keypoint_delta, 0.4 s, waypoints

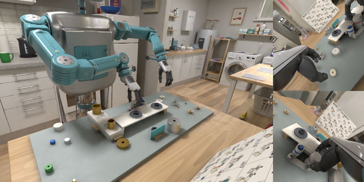R 2 350 679, 2 100 -1, 57 -2 -82, 42, tips 14 18 124, 24 75 126, 6 75 126. L 193 314 908, 1 100 -2, -51 2 86, 52, tips 15 -13 124, 24 -80 125, 6 -80 126. Base. Camera 436, 2 39 92, 100 -5 0

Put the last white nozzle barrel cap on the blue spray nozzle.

R501495499496500506503500495t501497500i500504500m500503500 L500500500497500504502499496t500500500i500500500m500500500 B500500500
